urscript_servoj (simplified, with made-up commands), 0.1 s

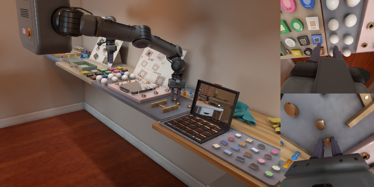R joints 82 16 -123 31 -63 25 56, 645 -327 17, 0 0 -100, -84 54 0, 26. L joints 90 40 -96 83 -84 1 116, 550 270 141, 0 0 -100, -30 -96 0, 42. Torso joints 497. Base. Camera -419 -1295 543, 59 73 -33, 79 -62 5
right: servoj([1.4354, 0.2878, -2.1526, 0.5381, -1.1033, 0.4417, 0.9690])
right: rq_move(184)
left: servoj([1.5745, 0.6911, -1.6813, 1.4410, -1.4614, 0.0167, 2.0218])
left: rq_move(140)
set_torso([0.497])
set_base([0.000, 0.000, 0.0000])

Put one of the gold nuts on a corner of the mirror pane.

right: servoj([1.5036, 0.3354, -2.1166, 0.6754, -1.1389, 0.3883, 0.9230])
right: rq_move(254)
left: servoj([1.5748, 0.6920, -1.6816, 1.4412, -1.4617, 0.0165, 2.0211])
